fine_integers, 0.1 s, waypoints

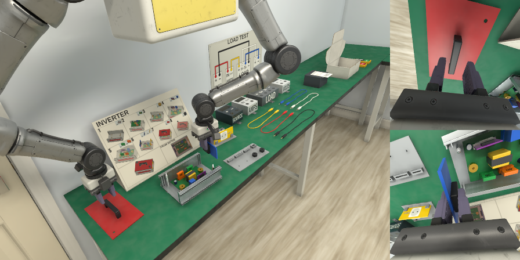R 54 -112 128, 1 -1 -100, 18 98 0, 14. L 164 286 80, -1 0 -100, 7 -100 0, 34. Base. Camera -550 444 694, 66 -55 -52, -68 -72 -10
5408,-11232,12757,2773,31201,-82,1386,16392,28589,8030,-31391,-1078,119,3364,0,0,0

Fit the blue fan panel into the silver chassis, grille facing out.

4325,-9726,11346,1002,31363,28,0,16420,28530,8068,-31404,-918,112,3364,-11,-17,3
